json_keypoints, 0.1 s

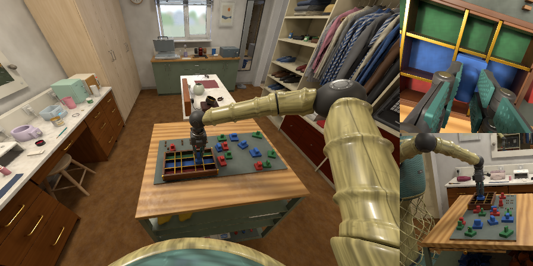R 679 65 121, 0 0 -100, 21 -98 0, 21. Base. Camera 136 7 719, 77 7 -64, 9 -100 0
{"arm": {"points": [679.5, 64.6, 240.6, 675.1, 84.9, 120.6, 683.9, 44.7, 120.5]}, "base": [0.0, 0.0, 0.000]}

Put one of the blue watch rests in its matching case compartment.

{"arm": {"points": [679.6, 64.2, 232.3, 677.6, 74.3, 112.4, 681.8, 54.8, 112.3]}, "base": [0.0, -0.1, 0.000]}
